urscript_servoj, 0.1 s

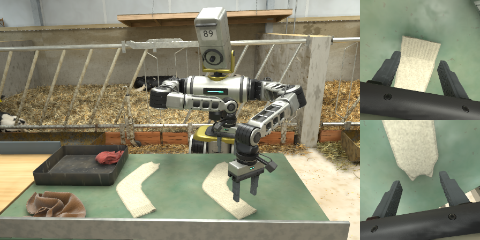R joints 94 -2 -97 111 -89 82 -56, 254 79 893, 0 0 -100, -20 -98 0, 63. L joints 98 21 -113 58 -72 77 -101, 578 173 892, 0 0 -100, 71 -70 0, 62. Torso joints 373. Base. Camera 1376 198 1406, -91 -27 -31, -28 96 -3
servoj([1.6326, -0.0395, -1.6978, 1.9333, -1.5572, 1.4316, -0.9768]) # right
rq_move(109) # right
servoj([1.7130, 0.3715, -1.9790, 1.0187, -1.2627, 1.3443, -1.7664]) # left
rq_move(111) # left
set_torso([0.373])
set_base([0.000, 0.000, 0.0000])

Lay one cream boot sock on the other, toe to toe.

servoj([1.6237, -0.0387, -1.7082, 1.9313, -1.5691, 1.4239, -0.9770]) # right
servoj([1.7047, 0.3701, -1.9802, 1.0159, -1.2657, 1.3372, -1.7671]) # left
set_base([0.000, 0.000, -0.0001])
